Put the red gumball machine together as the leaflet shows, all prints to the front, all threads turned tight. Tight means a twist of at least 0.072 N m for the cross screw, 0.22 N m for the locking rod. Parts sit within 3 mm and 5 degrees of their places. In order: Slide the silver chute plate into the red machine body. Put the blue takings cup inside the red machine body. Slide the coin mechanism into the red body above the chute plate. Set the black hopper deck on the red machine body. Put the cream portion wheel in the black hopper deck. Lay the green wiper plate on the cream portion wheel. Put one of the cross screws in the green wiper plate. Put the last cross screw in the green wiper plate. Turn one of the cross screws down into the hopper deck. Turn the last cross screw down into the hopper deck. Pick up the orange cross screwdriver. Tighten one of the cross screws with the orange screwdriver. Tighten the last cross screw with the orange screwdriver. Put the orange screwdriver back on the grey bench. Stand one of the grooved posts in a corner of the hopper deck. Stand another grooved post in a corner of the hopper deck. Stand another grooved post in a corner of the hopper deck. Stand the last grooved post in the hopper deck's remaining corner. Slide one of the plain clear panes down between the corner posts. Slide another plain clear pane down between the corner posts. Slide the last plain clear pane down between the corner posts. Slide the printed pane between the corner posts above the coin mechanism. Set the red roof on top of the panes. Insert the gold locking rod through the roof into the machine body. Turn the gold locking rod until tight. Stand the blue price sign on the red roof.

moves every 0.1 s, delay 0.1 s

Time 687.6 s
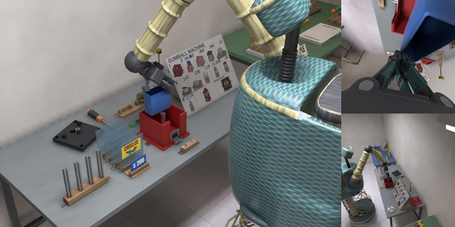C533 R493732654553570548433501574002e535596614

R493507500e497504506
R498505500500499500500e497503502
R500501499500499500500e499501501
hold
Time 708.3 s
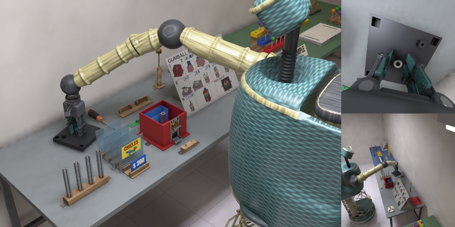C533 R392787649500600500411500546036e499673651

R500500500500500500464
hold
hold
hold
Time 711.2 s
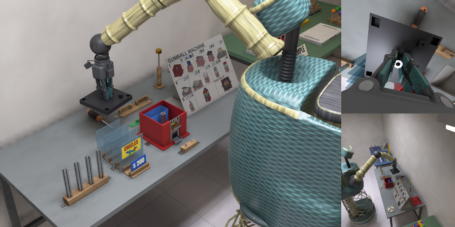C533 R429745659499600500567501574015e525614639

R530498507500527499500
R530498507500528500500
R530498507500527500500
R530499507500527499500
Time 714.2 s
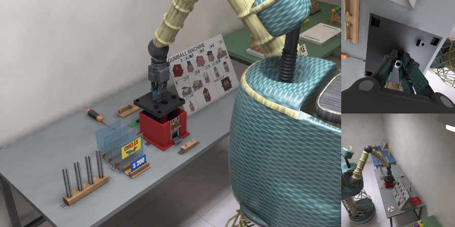C533 R485751660500600501572501430015e536595613

R507507488
R503507495
R500503499500500503500
R499499500500500506500
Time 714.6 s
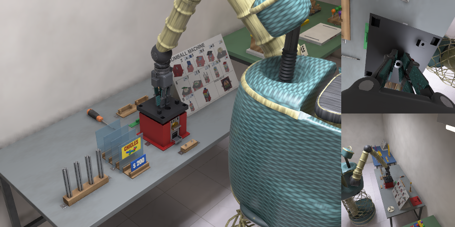C533 R487754656499600500572500430015e536595612

R501499500500500505500
R501501499
R500502499
R501502499
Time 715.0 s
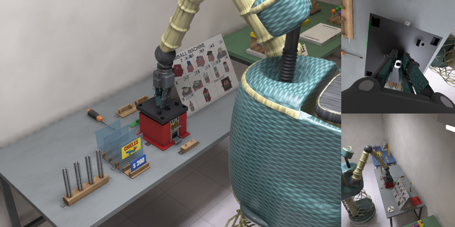C533 R487755656494600500572504430015e539594617

R504500500
R505499500
R502500500500500499500
R499502499500500497500
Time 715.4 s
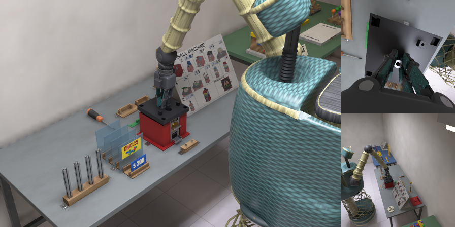C533 R489755656494600500571504430015e539594618

R498503500500500496500
R498503500500500497500
R498503500500500498500
R498502500500500498500
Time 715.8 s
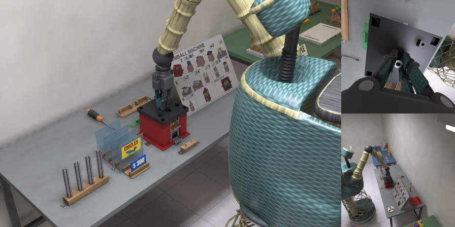C533 R488757656499600499572500430015e535596615

hold
hold
R500500500500500500520
hold
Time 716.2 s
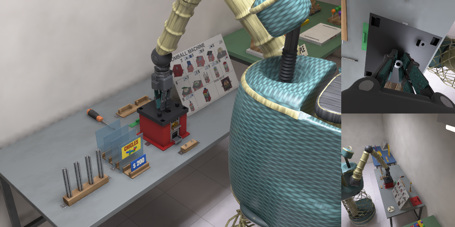C533 R488757656500600499571499430016e534597614

hold
hold
R500498500
R500491500
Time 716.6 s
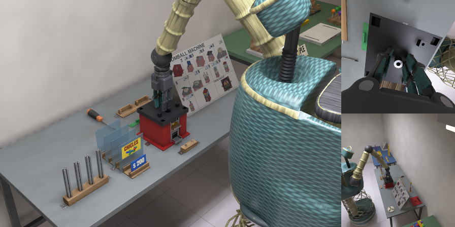C533 R488757656500600499571499430036e534597614

R500482499
R500474499
R500472500
R500478500
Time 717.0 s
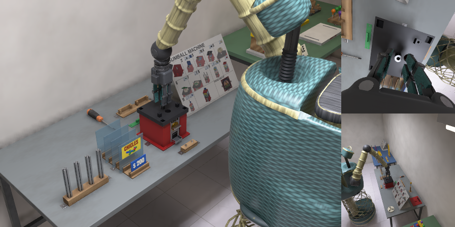C533 R487749656500600500571500430036e538593610

R500485500
R500493500
hold
hold
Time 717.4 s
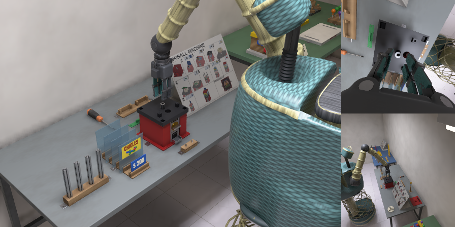C533 R488743656500600500572499430036e542590606

hold
B500500496
B500500483
B500500467
B500500452
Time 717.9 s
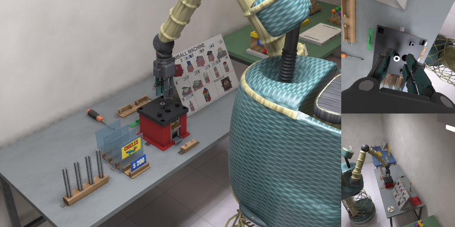C533 R492743659501600500569499428036e543590607

R502499501 B500500441
B500500436
B500500436
R500500500 B500500442
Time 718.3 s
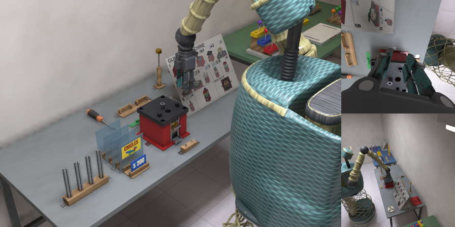C533 R516743676500600499555499416036e556590615

B500500452
B500500467
R498500499 B500500484
R497500499
